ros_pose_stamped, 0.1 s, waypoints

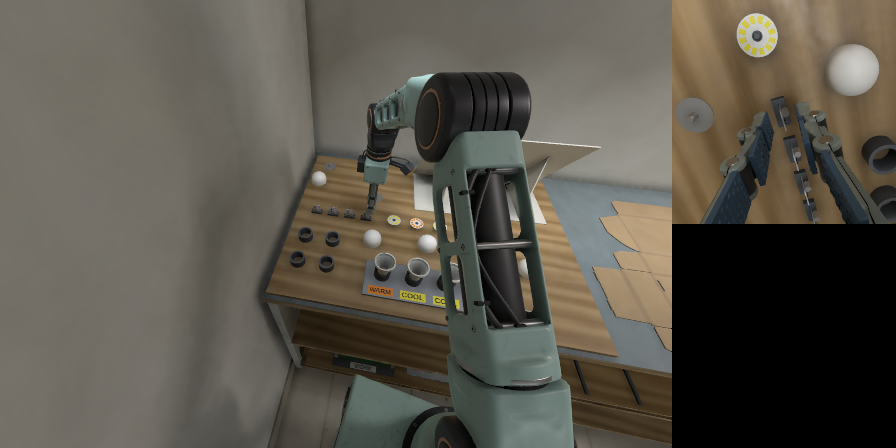R 581 255 89, -1 0 -100, -99 -15 1, 26. Base. Camera -7 161 693, 61 22 -77, 34 -94 0
pose: {position: {x: 0.5811, y: 0.2554, z: 0.0886}, orientation: {x: 0.757, y: -0.653, z: -0.003, w: 0.003}}
gripper: {position: 0.0259}
base: {forward: 0.0000, left: 0.0000, turn_left: 0.000}

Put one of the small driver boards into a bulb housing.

pose: {position: {x: 0.5841, y: 0.2648, z: 0.0825}, orientation: {x: 0.757, y: -0.653, z: -0.005, w: 0.000}}
base: {forward: 0.0000, left: -0.0003, turn_left: 0.000}
